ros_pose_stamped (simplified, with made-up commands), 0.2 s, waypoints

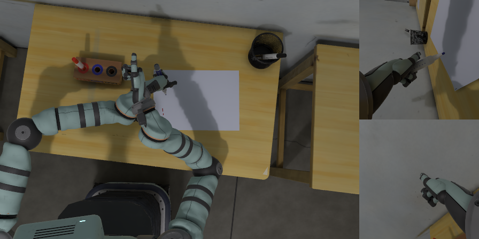R 589 -64 363, 43 88 19, 90 -42 -11, 0, tips 46 84 65, 19 40 48, 4 38 45. L 637 -165 95, 69 5 -73, -30 93 -22, 0, tips 54 -81 67, 19 -35 50, 4 -37 46. Base. Camera 362 -246 1398, 9 1 -100, 3 -100 0
right_pose: {position: {x: 0.5891, y: -0.0636, z: 0.3628}, orientation: {x: -0.556, y: -0.306, z: -0.631, w: 0.445}}
right_gripper: {position: 0.0000}
right_thumb: {thumb_x: 0.0457, thumb_y: 0.0839, thumb_z: 0.0654}
right_index: {index_x: 0.0192, index_y: 0.0399, index_z: 0.0481}
right_middle: {middle_x: 0.0038, middle_y: 0.0384, middle_z: 0.0453}
left_pose: {position: {x: 0.6366, y: -0.1653, z: 0.0948}, orientation: {x: -0.184, y: 0.911, z: -0.045, w: 0.367}}
left_gripper: {position: 0.0000}
left_thumb: {thumb_x: 0.0537, thumb_y: -0.0806, thumb_z: 0.0666}
left_index: {index_x: 0.0189, index_y: -0.0349, index_z: 0.0495}
left_middle: {middle_x: 0.0039, middle_y: -0.0371, middle_z: 0.0460}
base: {forward: 0.0000, left: 0.0000, turn_left: 0.000}

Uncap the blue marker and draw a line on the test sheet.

right_pose: {position: {x: 0.5893, y: -0.0632, z: 0.3628}, orientation: {x: -0.556, y: -0.307, z: -0.631, w: 0.445}}
right_thumb: {thumb_x: 0.0462, thumb_y: 0.0841, thumb_z: 0.0653}
right_index: {index_x: 0.0194, index_y: 0.0433, index_z: 0.0458}
right_middle: {middle_x: 0.0039, middle_y: 0.0428, middle_z: 0.0431}
left_pose: {position: {x: 0.6363, y: -0.1662, z: 0.0644}, orientation: {x: -0.151, y: 0.908, z: -0.028, w: 0.390}}
left_thumb: {thumb_x: 0.0535, thumb_y: -0.0806, thumb_z: 0.0667}
left_index: {index_x: 0.0197, index_y: -0.0388, index_z: 0.0470}
left_middle: {middle_x: 0.0039, middle_y: -0.0403, middle_z: 0.0432}
